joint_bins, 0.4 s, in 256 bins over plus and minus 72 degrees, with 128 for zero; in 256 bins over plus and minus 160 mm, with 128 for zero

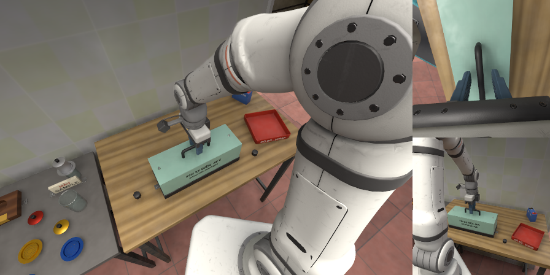R joints -40 8 127 0 45 -89, 351 246 890, 0 0 -100, 78 62 0, 35. Torso joints 387. Base. Head 8 53. Camera -3 161 1410, 60 9 -79, 14 -99 0

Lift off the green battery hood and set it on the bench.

128 128 128 128 128 128 2 128 128 128 128 128 128
